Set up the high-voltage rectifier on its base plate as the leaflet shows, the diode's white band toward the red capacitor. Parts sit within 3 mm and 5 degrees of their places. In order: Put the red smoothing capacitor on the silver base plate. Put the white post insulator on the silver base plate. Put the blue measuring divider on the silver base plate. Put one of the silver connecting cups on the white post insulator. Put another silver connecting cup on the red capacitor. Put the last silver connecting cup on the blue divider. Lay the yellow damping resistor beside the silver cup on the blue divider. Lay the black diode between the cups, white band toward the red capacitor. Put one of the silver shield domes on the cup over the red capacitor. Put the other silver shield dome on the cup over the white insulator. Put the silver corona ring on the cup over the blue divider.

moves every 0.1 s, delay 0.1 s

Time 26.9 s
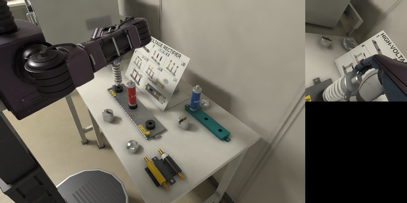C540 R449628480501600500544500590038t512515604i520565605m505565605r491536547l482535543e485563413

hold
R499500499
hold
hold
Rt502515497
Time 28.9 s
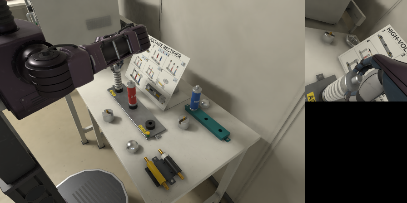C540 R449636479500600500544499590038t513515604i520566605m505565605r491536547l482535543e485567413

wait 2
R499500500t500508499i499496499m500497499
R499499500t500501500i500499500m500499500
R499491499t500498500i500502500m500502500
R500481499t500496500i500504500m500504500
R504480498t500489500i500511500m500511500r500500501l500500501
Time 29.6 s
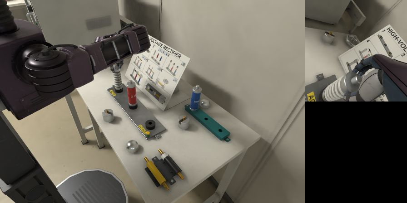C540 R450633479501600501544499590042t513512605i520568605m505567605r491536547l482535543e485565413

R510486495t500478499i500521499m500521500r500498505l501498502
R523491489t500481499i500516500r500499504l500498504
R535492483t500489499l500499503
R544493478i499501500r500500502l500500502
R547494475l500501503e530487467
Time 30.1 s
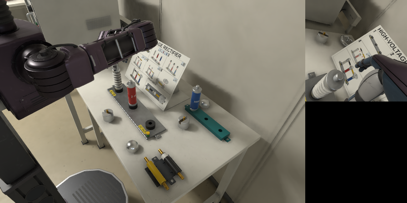C540 R463628473500600501544499590080t513491604i520587605m505587605r491534551l481533546e496561403

R549494474r500500502
R548493474r500500502l501500501
R547494473l501500501
R548493473r500500502e522491457
R547493472l500500501e518490458
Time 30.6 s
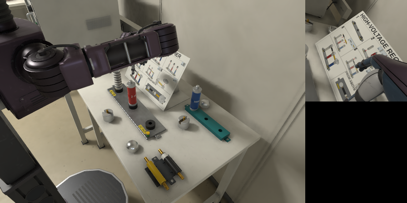C540 R485625461500600501544499590080t513492604i520587605m505588605r491534554l482533549e509556383

R546494472e515492458
R546494472l500499501e512493459
R547494472
R548494472
R548494472
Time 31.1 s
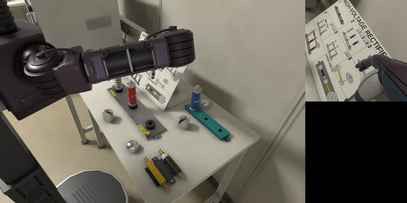C540 R512622445500600501544499590080t513492604i520587605m505588605r491534555l482533550e515553362

R548496474499500500500
R549497476e501496476
R550502482
R551506488
R549512497
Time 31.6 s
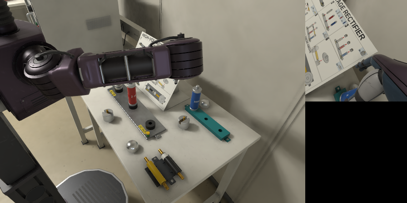C540 R535622435500600500544500590080t513491604i520587605m505588605r491534555l482533550e516554352

R544515506
R534515510
R522512509
R510506506
R502502502
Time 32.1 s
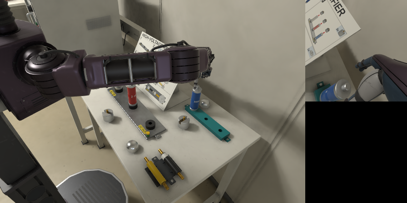C540 R553628437500600500544500590080t513491604i520587605m505588605r491534555l482533550e516561360

hold
hold
hold
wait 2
R498499501
hold
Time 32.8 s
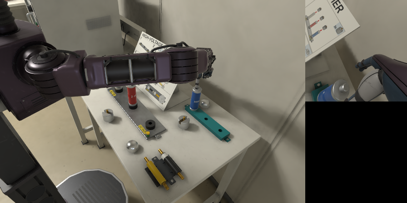C540 R553629438500600500544500590080t513491604i520587605m505588605r491534555l482533550e516561360

hold
hold
R497507499t500514500i500489500m500488500
R496516498
R496523497t500512500i500490500m500488500
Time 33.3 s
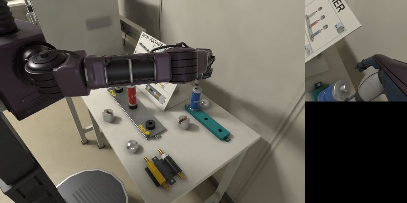C540 R553633437500600500544500590060t513504604i520576605m505577605r491534555l482533550e516563361

R497523498t500511500i500490500m500488500e499510504
R497517499t500514500i500488500m500488500e499507504
R498509500t500513500i500490500m500488500e499504502
Rt500499500i500496500m500496500e500503501
R499501500t500503499i500501499m500500499l501500499
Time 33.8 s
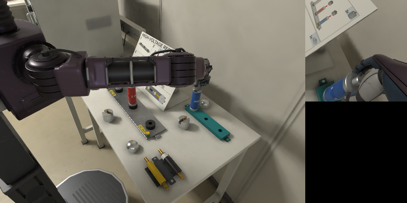C540 R552639437500600500544500590040t513513605i520565606m505565606r491534555l482533550e516566362

Rt501510498i500500499m500499499r500500498l501500498
Rt501516497i500497499m500497499
Rt501513498m500495499r500500498l501500498
Rt501514498i499492499m500491498r500500498l501500498
Ri499491499r500500498
R499498500r500500498l500500498
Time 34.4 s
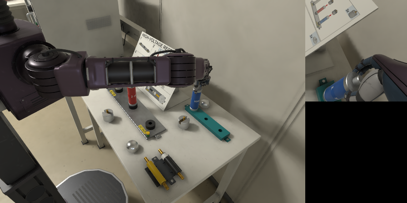C540 R552639437500600500544500590038t513515604i520565605m505565605r492534552l483533547e516566362

R499496500i500493500r500500498l500500498
R498492500
R497487500t500515497m500493499r500500498l500500498
R496483499500499500500
R493482497500498500500
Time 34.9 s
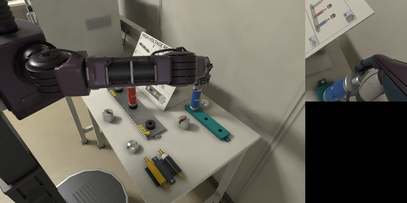C540 R552636437500600500544500590038t512515604i520565606m505566605r492534549l482533544e516564361

R488483496500496500500t501515497m500492498r500501498l500501499
R482486493500493500500
R474488489500490500500
R466488486500487500500e501490476
R460488482500485501500e500490472
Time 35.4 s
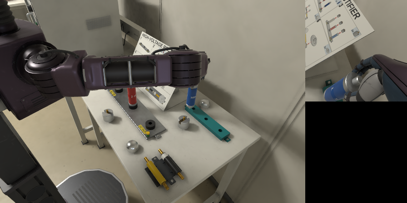C540 R542629433500600500531500595038t512515604i520565606m506566605r492535548l482534543e517559352

R455488480500483501500e499492471
R452490477500482500500e498496469
R452492475500481500500e496497467
R452493474500480501500
R452494474499481501500
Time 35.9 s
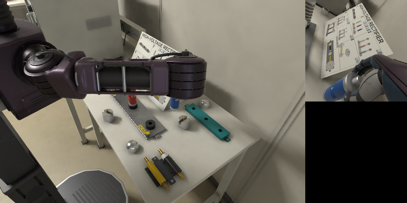C540 R520625421501600500500500600038t512515604i520565606m506566605r492535548l482534543e515557336

R454494476499482501500t503515497r500501499l500501499
R457495478500483500500
R462497482500485501500
R469499486499488501500
R477502490499491501500
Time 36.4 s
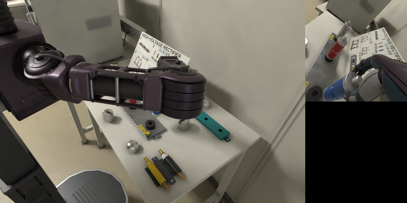C540 R500623411500600500474500596038t514515604i520565606m506565605r492536547l482535542e513558327

R485506494500494500500e499501498
R491509497500497500500t500515497i498493498e500501501
R495510499e501501503
R497509500e501503502
R498506500e501505500
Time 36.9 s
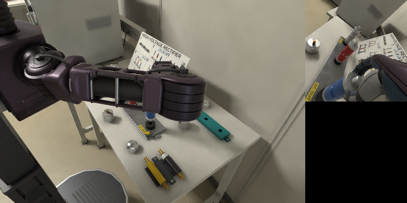C540 R496628409500600500468500595038t514515604i519565605m506565605r492536547l482535542e513559327

R498504500e499504500
R499501500
hold
hold
hold
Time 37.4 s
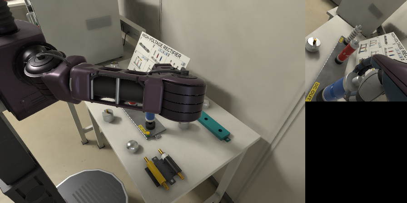C540 R496629409500600500468500595038t514515604i519565605m506565605r492536547l482535542e513560327

R499500499t499515497i500493499
R500502499
R500507499
R499513500
R497515500
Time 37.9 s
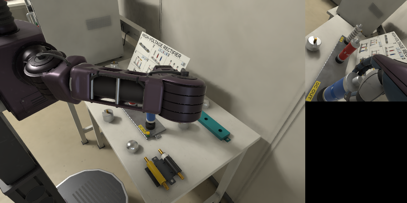C540 R497632409500600500468500595037t512515604i520565605m506565605r492536547l482535542e513561328

R496514499
R497513498
hold
hold
R499501499
R500497499
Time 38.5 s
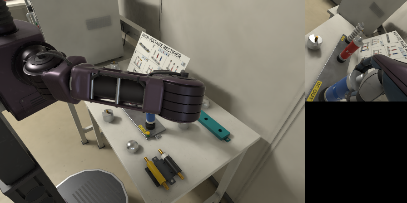C540 R496634408500600500468500595035t512516604i520564605m506565605r492536547l482535542e513562328

R500494500
R499492501t502514498i499494500m499492499
R498492501
hold
hold
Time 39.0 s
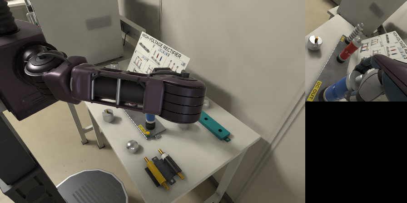C540 R496632408500600500468500595036t513516605i520564605m505564605r492536547l482535542e513561327

hold
hold
hold
R498500502
R498501503
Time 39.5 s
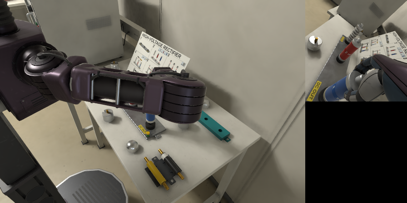C540 R496632408500600500468500595035t513516605i520564605m505564606r492536547l482535542e513561327

R498502503
R499503501t500514497i500493499
R499506500
R498508500
R498506500
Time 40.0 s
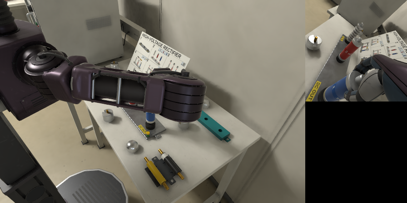C540 R496634409500600500468500595035t513516605i520564605m505564606r492536547l482535542e514562329

hold
hold
hold
R498504499
R498508498
R498507498
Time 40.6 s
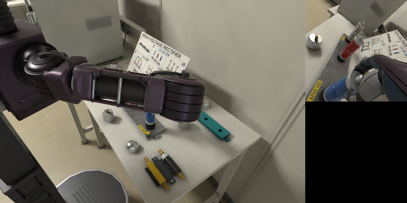C540 R496637409500600500468500595035t513516605i520564605m505564606r492536547l482535542e514563329

hold
hold
R499501500t499511498i499495499m501494498
R499499501t500504500i500498500m500498500
R499490501t500499500i500501500m500501500
R500480501t500497500i500504500m499504500
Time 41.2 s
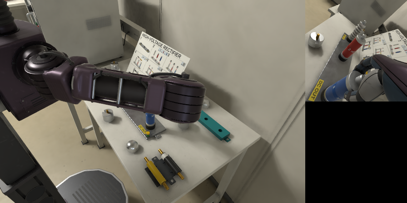C540 R496638408500600500468500595037t513515605i520564605m505565606r492536547l482535542e514563329

R505477503t500496500i500505500m500505500
R511481505t500483499i500516499m500516499r500500503l500500501
R525492508500502500500t500478499i500519500m500521500r500499503l500499504
R538503510500505500500m500516500r500498506l500499503
R545517508500506500500r500500504l501499505
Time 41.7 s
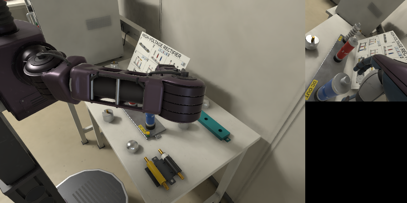C540 R505631411500600500471500596080t513493604i520586605m505586606r492534550l481534545e514561329

R546527504500507500500i500502499r500500502l500500503
R543534501500507499500r500500502
R540538499500507499500r500499503l500500501
R537539498500507499500
R534538499500507499500l501499502
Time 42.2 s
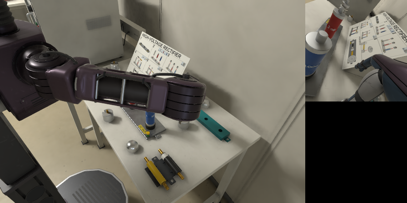C540 R525646412499600500481500598080t513490604i520584606m505588606r492534555l482534549e515570336

R527530500500505499500
R519522500500504499500
R510511500
hold
hold
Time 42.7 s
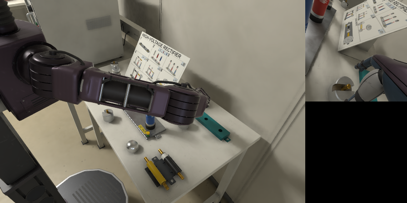C540 R536657412500600500488500599080t513490604i520584606m505588606r492534556l482533550e514577340

hold
R499509500t500515501i500492500m501489500
R499519500
R499525499t500513500i500492499m500489499e497515509
R499525499t500509500i500493499m500489500
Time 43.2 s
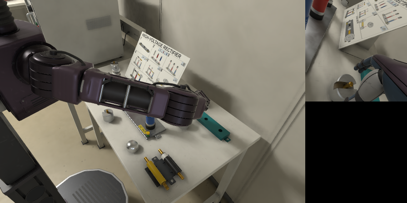C540 R536662412500600500488500599061t513504605i520576606m506578606r492534556l482533550e514581342

R499518500i500491500m500488500
R499511500t500502500i500498500m500496500
Rt500507500m500502500r500500499l500500499
Rt500514499i499500500m500500499r500500498l500500498
Rt501517498i499496500m500496499r500500497
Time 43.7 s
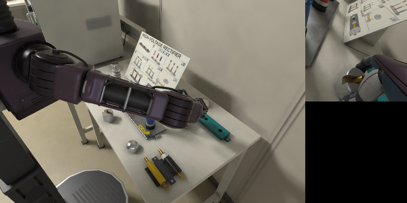C540 R536669412500600500488500599050t513509605i520572606m505571606r492534555l482533550e513585344

Rt501514498i499494500m500493499l501500498
Rt501514498i500491500m500490499r500500498l501500498
Rr500500498
Rr500500498l500500498
R498493500500499500500i499492499r500500498l500500498
R496482500500497500500
R491468500500492499500m500492498r500500498l500501498
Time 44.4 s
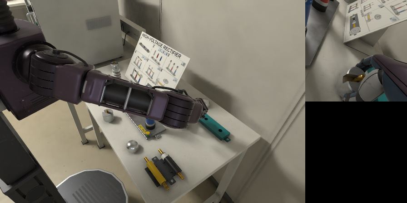C540 R536666412500600500487500599048t513511605i520571605m505571605r492533550l482533545e513583343

R484456499500486499500
R479448499500482500500e504471484
R475445499500481501500t501515498r499501499l500501499e503471486
R471445499499480501500
R469447499499479500500
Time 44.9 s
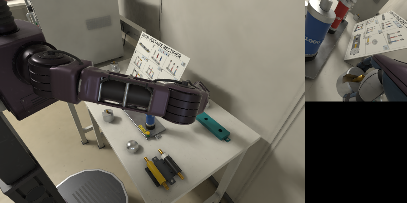C540 R527645411500600500462500593048t513511605i520571605m505571605r492534548l482534544e515570336

R467449499500479500500
R464451499500479501500t500515498m500493499r500501499l500501499
R460453499500479501500
R456458500499479501500
R451466500499479500500
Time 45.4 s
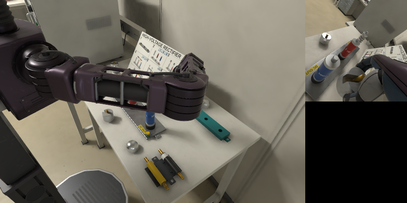C540 R510621411501600500432500573048t512511605i520571605m505571605r491535547l482535543e515562332

R447478499500480500500
R451489498500483501500
R460498498500486501500
R474502498499491501500
hold
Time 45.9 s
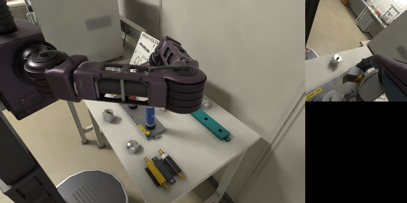C540 R487614410501600500413501550048t512511605i520571605m505571605r491535547l482535543e515561336

R496500500
hold
hold
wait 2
B506505505
B516513514
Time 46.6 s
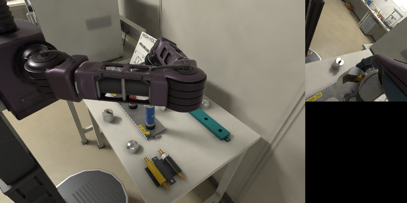C540 R486614410500600500413500549048t512511605i520571605m505571605r491535547l482535543e516561338

B526523524
R499500507 B535531533
B542537539
B545540542
B546541543
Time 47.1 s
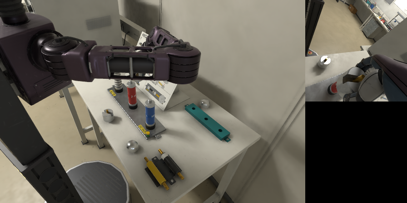C540 R480614442500600500408500539048t512511605i520571605m505571605r491535547l482535543e517561378

B544539541
B540535537
B532528530
Rt502515498r500501499 B524520522
B512510511
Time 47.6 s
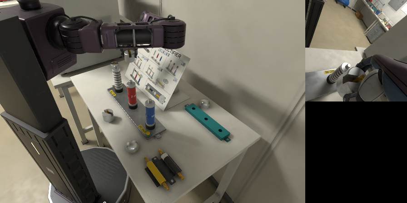C540 R467614482500600499403501526048t512511605i520571605m505571605r492535547l482535543e514561417

hold
hold
hold
hold
hold
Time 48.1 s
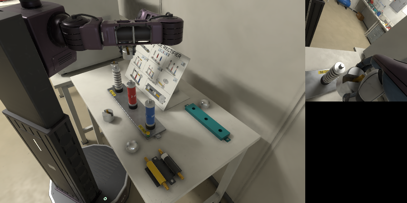C540 R467614482500600500403500526048t513511605i520571605m505571605r492536547l482535542e513561419

hold
hold
R498499499
R492501498500496500500
R485503497500492500500
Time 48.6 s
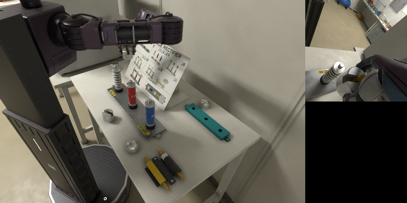C540 R467614483500600500403500525048t513511605i520571605m505571605r492536547l482535542e513561420

R478505495500489500500
R473506494500486500500
R472508494500485500500
R474509494501486500500
R479507495501489500500t500515498
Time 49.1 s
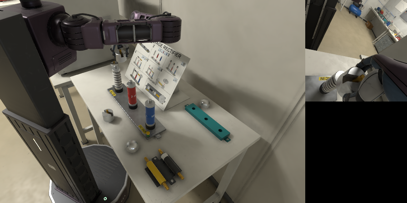C540 R454618480500600500400500501048t513511605i520571605m505571605r492536547l482535542e512564428

R485505496500492500500
R491502498
hold
hold
hold
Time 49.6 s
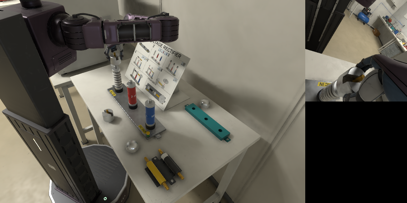C540 R450620479500600500400500494048t513511605i520571605m505571605r492536547l482535542e512565431

R497501500
R494504500
R494506500
R497507500
R499509500
R499511500
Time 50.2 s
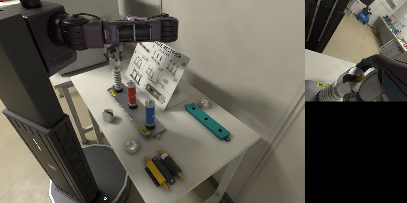C540 R449623479500600500400500494048t513511605i520571605m505571605r492536547l482535542e511566432

R499512500e499503502
R499511500e499502502
R499507500
hold
hold
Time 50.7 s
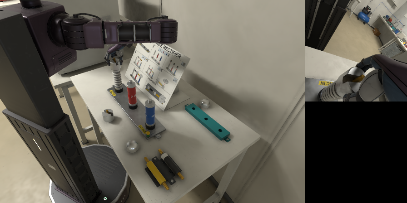C540 R449628479500600500400500494048t513511605i520571605m505571605r492536547l482535542e511568433

hold
R499500500t500508499i499496500m500496500
R499499500t501500500i500500501m500499500
R499490500t500498500i500502500m500502500
R498481500t500496500i500504500m500504500
R497479504t500488500i500510500m500511500r500500501l500499501
R495484511t500482499i500515499m500516500r500498505l501497503
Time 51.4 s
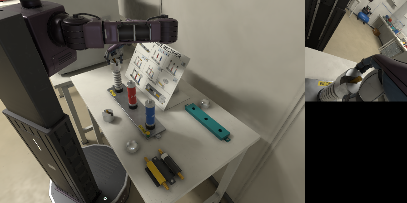C540 R449624479500600500400500495054t513507605i520575606m505574605r492536547l482535542e511566433

R492492524t500486499i500511499m500512500r500499504l500499503
R490497536500501500500r500498504l500500504
R488505546500506500500r500500504l500500504e486503536
R488512549500513500500e484504535
R489520548501517500500r500501503l501499502e485508529
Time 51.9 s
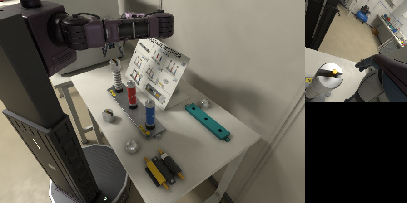C540 R445622495500600500400500500080t513491604i520588605m505588606r492534553l482534548e505566448

R491525546501518500500r500500502l500500501e483512528
R491529544501519500500l500500501
R490531543501519500500
R489534542501519500500
R488534541501518499500
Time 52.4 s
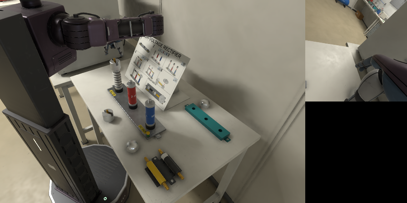C540 R440637520499600499406500534080t513491604i520588605m505588606r492534555l482533550e496574462

R487533540501518499500
R487533540501518499500
R487532538501518500500e469516522
R488528534501516500500
R491521527501511499500
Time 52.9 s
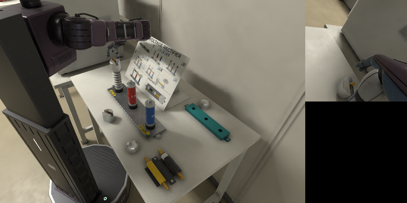C540 R435652538499600499418500558080t513491604i520588605m505588606r492534555l482533550e480583473

R493515518501506499500
R496507508
R498503502
R500500500
hold
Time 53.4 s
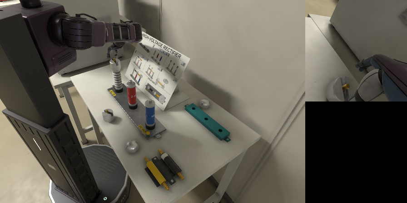C540 R432657545500600500423500564080t513491604i520588605m505588606r492534555l482533550e475586476

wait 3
R499500499
hold
hold
R500510498t500514501i500488501m500489500
R500520497
R499526497t500512500i500489500m500489500
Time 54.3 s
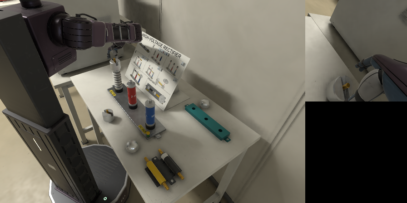C540 R433661544500600500423500564065t513501605i520578606m505580606r492534555l482533550e474589475

R499525498t500508499i500491499m500489499
R498519499t500510500i500490500m500488500
R499510500t500506500i500491500m500490500
R499504500t500502500i499500500m500501500
Rt500509499i499499499m500499499r500500499
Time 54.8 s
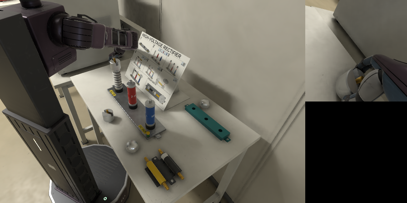C540 R433668544500600500423500564049t513507605i520569606m505569606r492534555l482533550e470595475

Rt501515499i499496500m500496499r500500497l500500498
Rt501517498i500493499m500493498l501500498
Ri500492500m500493499
Rt501516498i499491499m500492499r500500498l501501498
Rr500500498
R499493500r500500498l500500498
